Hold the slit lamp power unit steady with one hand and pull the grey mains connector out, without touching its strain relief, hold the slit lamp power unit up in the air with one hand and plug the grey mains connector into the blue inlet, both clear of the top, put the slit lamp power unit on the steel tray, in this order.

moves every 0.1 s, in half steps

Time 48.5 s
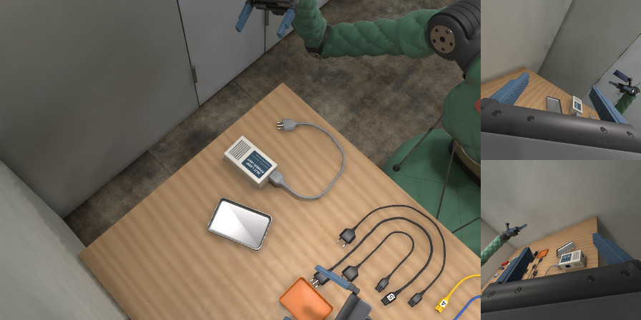C567 R499806467458507409416535541110e554921539 L518799306419507558554471579110e686809251

R504496500500500500494 L504498500500500500460
R503498494502498500500 L504500504498500500460
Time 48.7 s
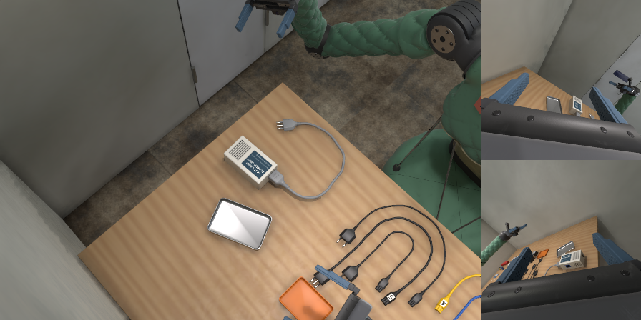C567 R499806467458507409416535541105e554921539 L518799306419507558554471579110e686809251

R503500488504494502500 L503502512496502498460
R502506476508490505500 L501510526494502495460
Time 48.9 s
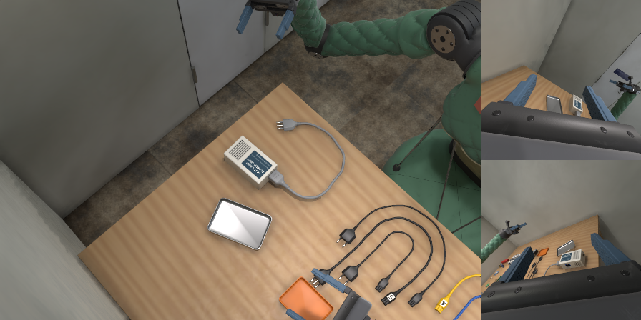C567 R499807465461508408414533540104e554921539 L518799308420509559555472579074e685808251

R502512464511484507500 L500518542491504493467
R499516448517476510500 L500528558485506490500
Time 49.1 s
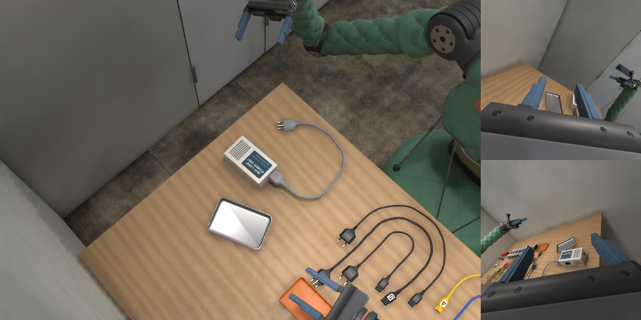C567 R499808462465511407412530537104e553920539 L517802311421512559555473579052e684805251

R498522436523468512500 L501536572481506488500
R499528428527462515500 L501542587477506486500
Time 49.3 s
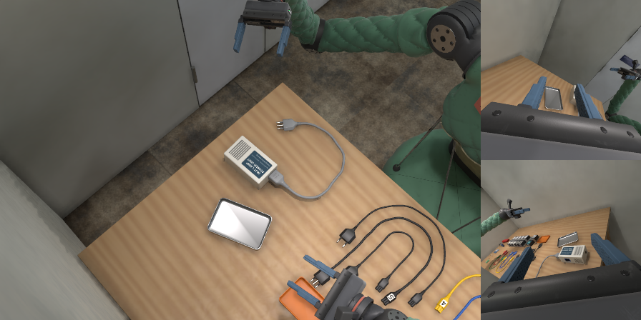C567 R498811455475517405407523529104e549916541 L517806319423520560556476580052e682799253

R500532424530458517500 L500546597476508483500
R497534425532456519500e446442501 L502550599474510481500e444404541
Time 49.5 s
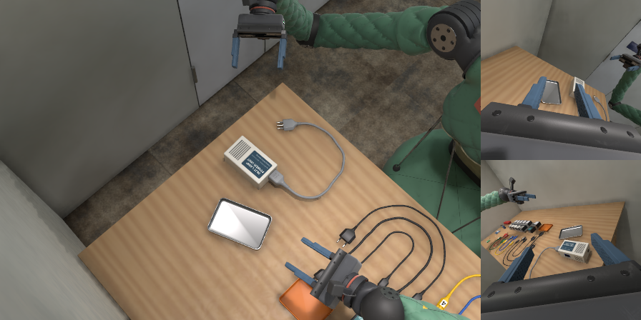C567 R498816445492530405402513512104e545910542 L516812332427532560557481580052e677789256

R493536431530456517500 L503550595474510481500e439402548
R490538437530456517500 L505548593474510483500e436404556
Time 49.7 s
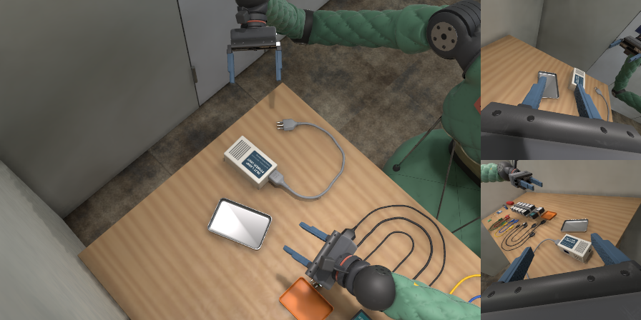C567 R496820438506540409400506497104e539904541 L516818343432543559559485579052e672778261

R490538443532456519500 L507548591474508483500
R487536450532458517500 L507544587474508481500
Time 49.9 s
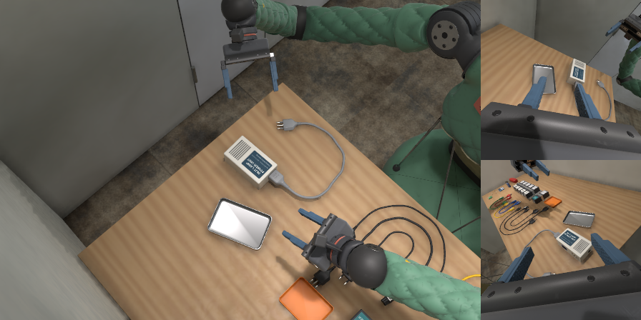C567 R495825432517551416402500481104e533897541 L517824352436552557561489579052e666767268

R481534452532458517500e439436464 L509544589474510481500
R476532457530458519500e442424474 L508544585474510483500
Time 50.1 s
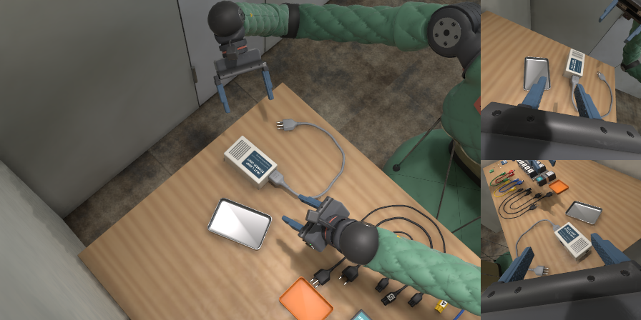C567 R492829427526562426406498465104e526890538 L517829362442562554563492577052e659756277

R472532461530458519500e444420476 L508542581474508483500
R469532469530458517500e447422471 L510542581476508483500
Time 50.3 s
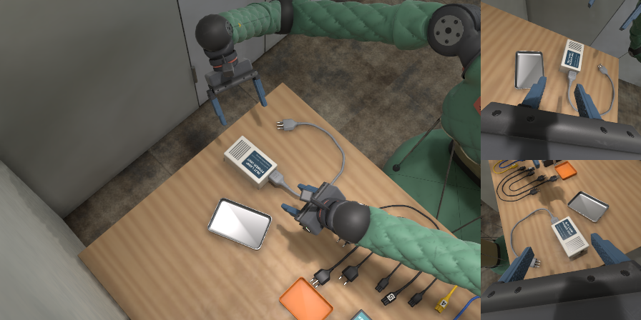C567 R489833422533572439414497450104e520880536 L518834371448570549565495576052e652747287

R471532473529462515500e453426467 L509542575478508484500
R472534475525468515500e466436479 L506544561479508486500
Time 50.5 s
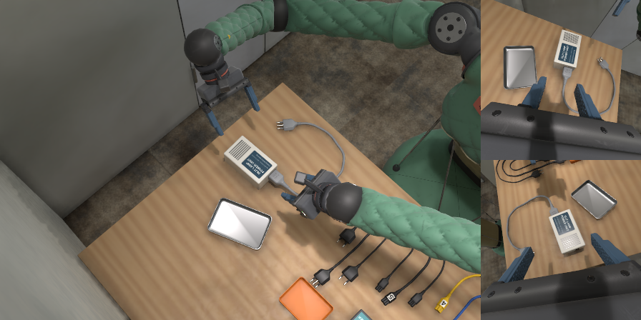C567 R485837420537579451422498438104e515872533 L518839379454577544567497574052e645740297

R478538480519474514500e476452482 L505548553483506488500
R485542484513480509500e485468490 L502552542489504493500
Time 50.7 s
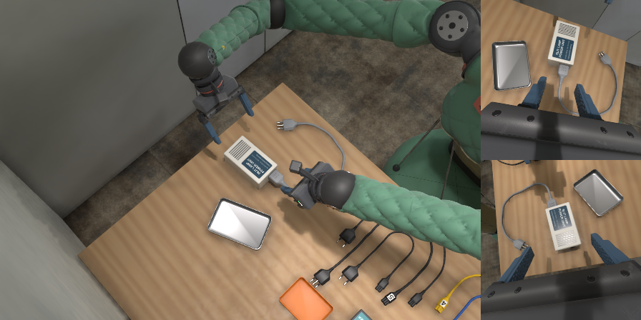C567 R483842418537584460428499431104e513866531 L518845384458581541569499573052e639737306

R493544487509488507500e493474505 L499552530492502495500
R499540490506494505500e498474516 L498546520
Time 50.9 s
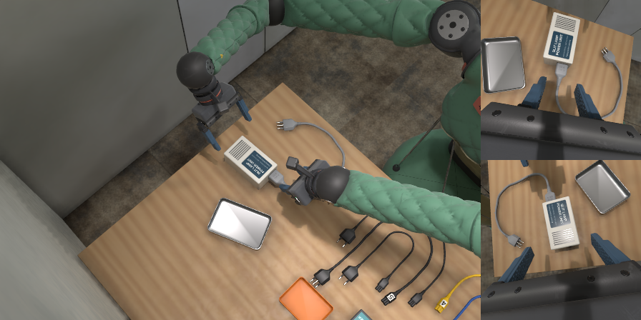C567 R482847417537586464431500428104e512863532 L518851387460583539569499572052e634736311

R505532494e504478522 L497536512498500500500
R506522497e504482520 L499528506
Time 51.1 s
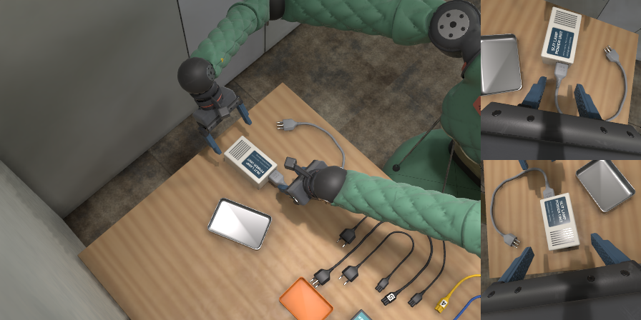C567 R482851416537586465431500427104e512860535 L517855388460583539569500572052e631737313

R504514498e503488512 L502516502
R502506498e500496502 L502508500
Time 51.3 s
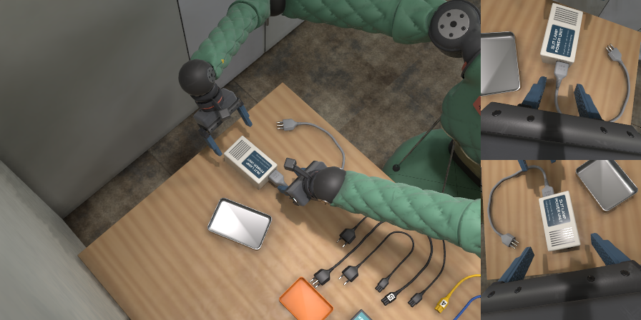C567 R482853416537586465431500428104e513858537 L517856388459583539569500572052e629738314

Re498498498
hold
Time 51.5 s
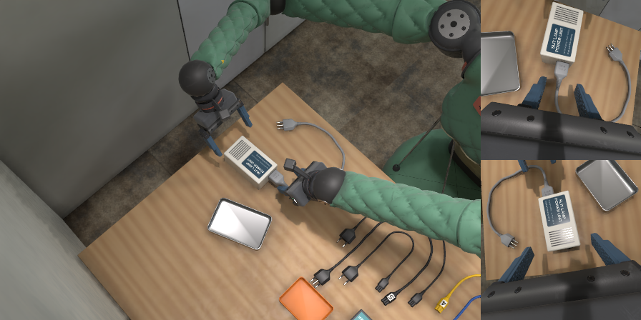C567 R482853416537586465431500428104e513857538 L517857388460583539569500572052e629738314

hold
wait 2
R504496500
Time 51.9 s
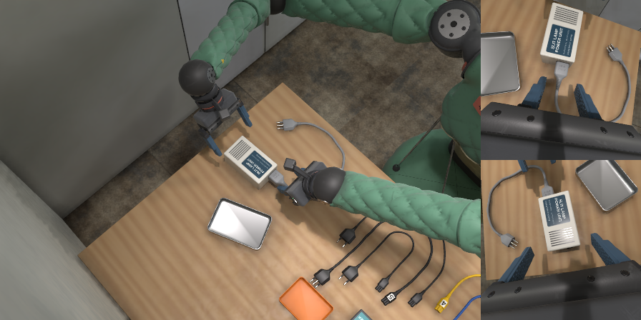C567 R482853416537586465431500428104e513857538 L517857388459583539569500572052e629738314

R506494499 L504494498
hold
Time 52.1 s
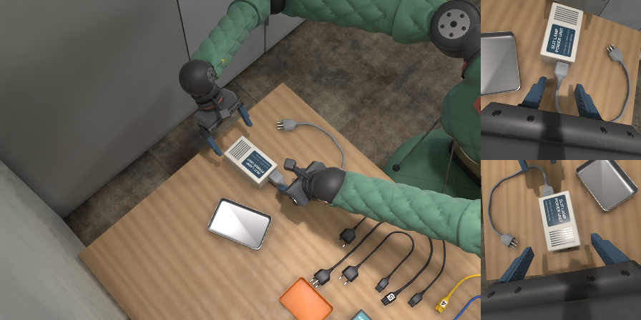C567 R483853416537586465431500428104e513857538 L517857388459583539569500572052e629738314

hold
hold
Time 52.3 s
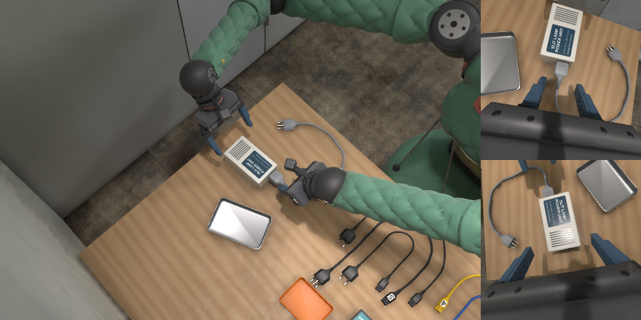C567 R483852416537586465431500428104e513857538 L517856388459583539569500572052e629738314

R504502498500500500488 L502502502500500500490
R509510495 L497506506
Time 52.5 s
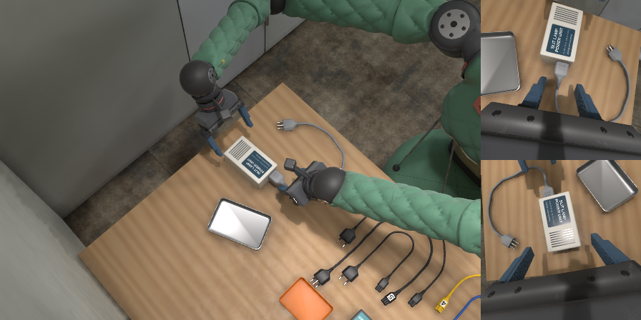C567 R483853416537586465431500428094e513857538 L517857388460583539569500572051e629738314

R513524489 L493516509
R518534484 L489524513
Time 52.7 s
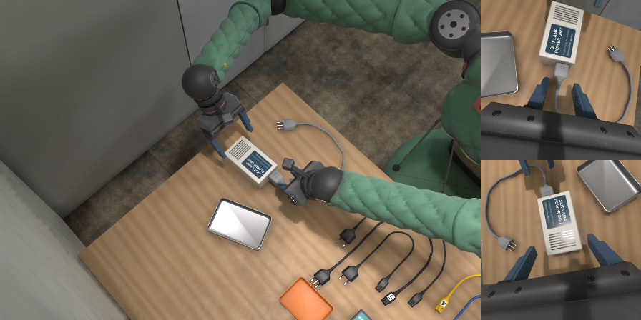C567 R484857414537586465431500428092e513858538 L516859389460583539569500572042e627739315

R520542482 L486530515
R522544480 L485530513
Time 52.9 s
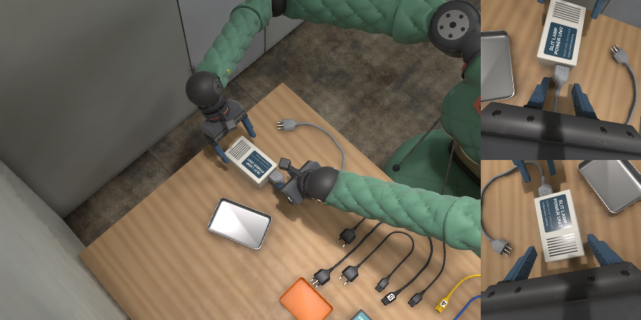C567 R486860413537586465431500428092e514860538 L514862391460583539569500572042e624740316

R522542482 L487530513
R520538482 L489526513
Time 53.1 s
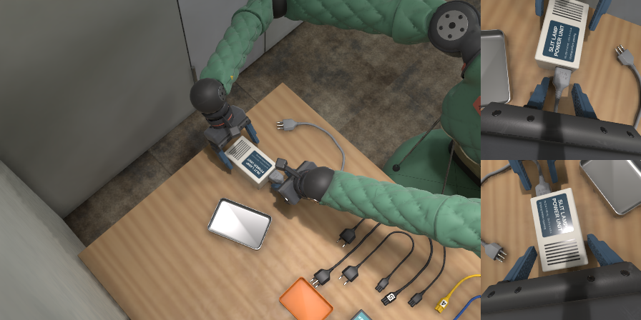C567 R488866410537586465431500428092e514862538 L512867392460583539569500572042e621742318

R515528487 L493518509
R511516491 L495510508
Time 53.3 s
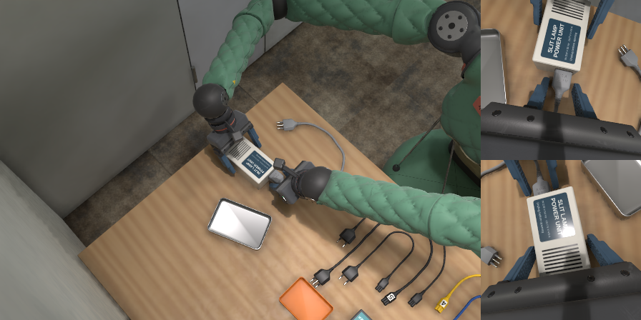C567 R489870409537586465431500428092e514863538 L511869393460583539569500572042e618743319

R506506497
R504500498
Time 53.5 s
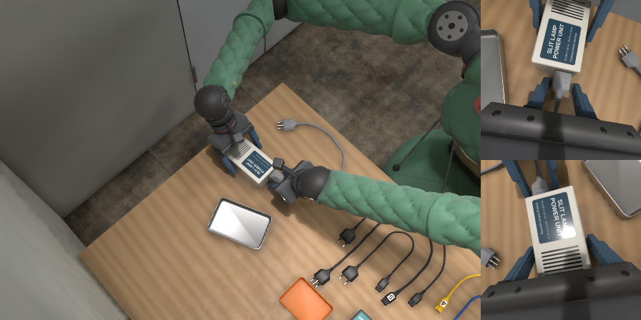C567 R490870409537586465431500428092e515864538 L511869394460583539569500572042e618744320

hold
hold
R502496500500500500460 L502498500500500500460
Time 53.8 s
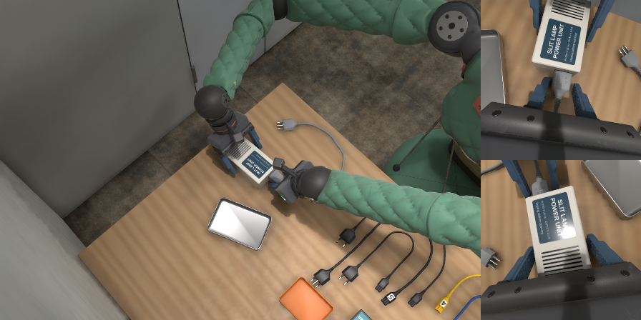C567 R490870409537586465431500428092e515864538 L511869394460583539569500572042e618744320

R502496500500500500460 L502498500500500500460
R502496500500500500460 L502496500500500500460
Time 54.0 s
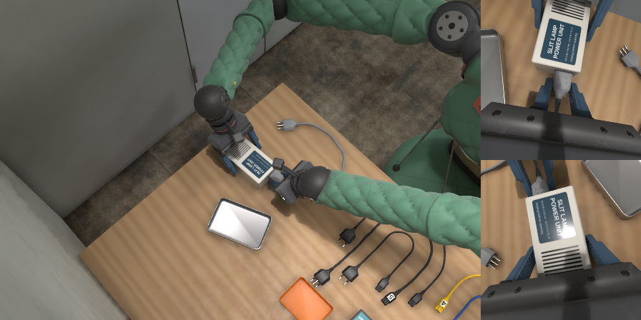C567 R490870409537586465431500428076e515864538 L511869394460583539569500572030e618744320

R502496500500500500460
R502496500500500500490 L502496498
R502496500500500500490 L504496496
R502496502500500500490 L507496495
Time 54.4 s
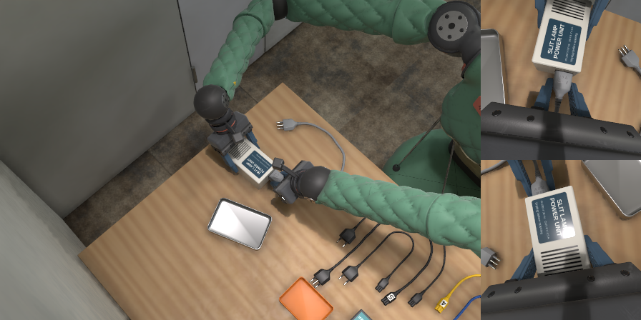C567 R490870409537586465431500428075e515864538 L511869394460583539569500572029e618744320

R500496504502498502500 L511496491498500500500
R498496504 L516496485
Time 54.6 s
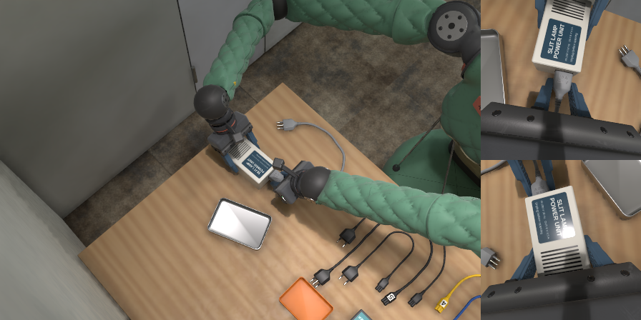C567 R490870409537586465431500428075e515864538 L511869393460583539569500572029e618744320

R495496508 L520496482498500498500
R493496509502498502500 L524496478
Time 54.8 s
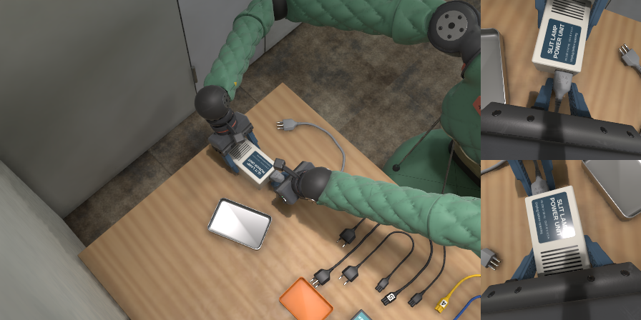C567 R490870408537586464431500428075e515864538 L511869393459583539569500572029e618744319

L526496477496500496500
L526496477
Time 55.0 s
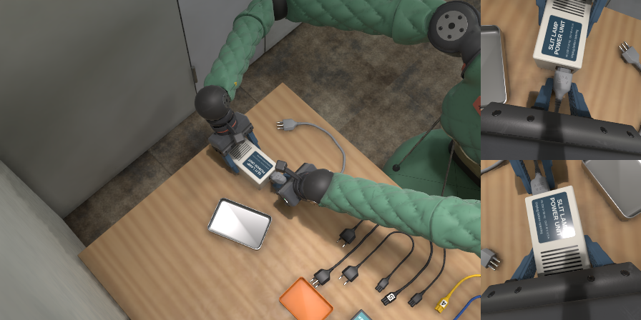C567 R490870408537586465431500428075e515864538 L513869391460583539569500572029e620743318

L520496484
L509498495
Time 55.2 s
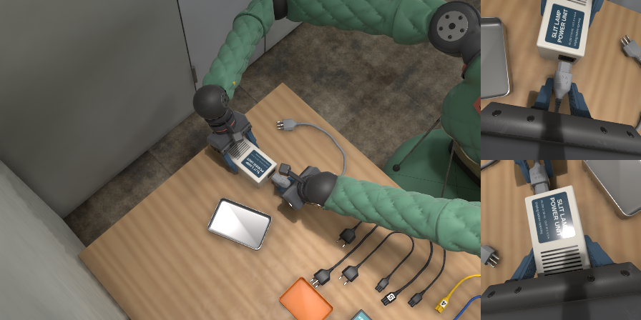C567 R489870409537586465432500427075e515864538 L515869389461584538569500572029e621742317

R500496502 L504498496
hold
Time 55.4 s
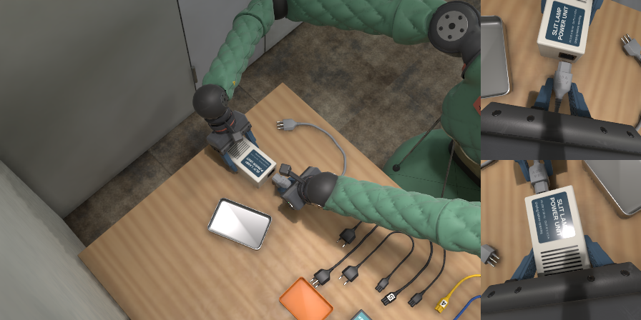C567 R489870410537586465432500427075e515864538 L515869389461584538569500572029e621742317

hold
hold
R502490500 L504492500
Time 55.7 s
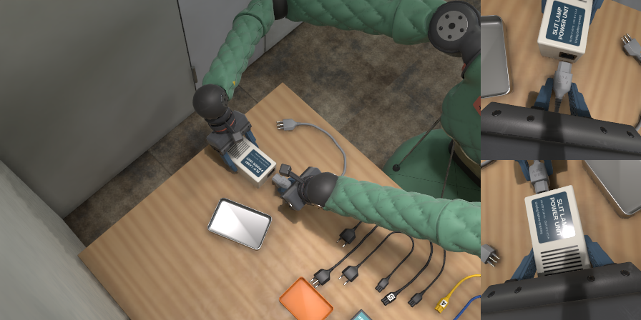C567 R489870410537586466432500427075e515864538 L515869389461584538569500572029e621743317

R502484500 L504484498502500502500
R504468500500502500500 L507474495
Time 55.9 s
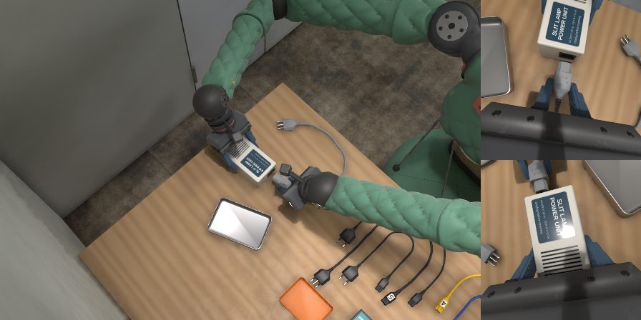C567 R489870410536587466432500427075e514863538 L515868389461584538569500572030e622742316

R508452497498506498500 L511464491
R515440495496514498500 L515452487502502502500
